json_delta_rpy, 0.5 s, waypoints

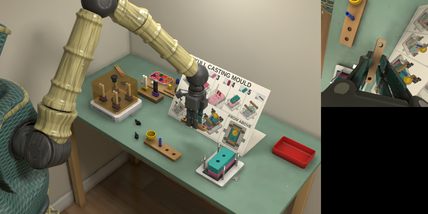R 593 -536 124, 1 1 -100, 99 -12 1, 19. Base. Camera -669 -1052 1230, 70 38 -60, 47 -88 0

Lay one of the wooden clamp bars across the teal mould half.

{"arm": {"position": {"x": -37.2, "y": -157.8, "z": 13.1}, "rotation": {"roll": -0.3, "pitch": 0.0, "yaw": -5.2}, "grip": 0.00}, "base": {"forward": 0.1, "left": 0.0, "turn_left": 0.0}}
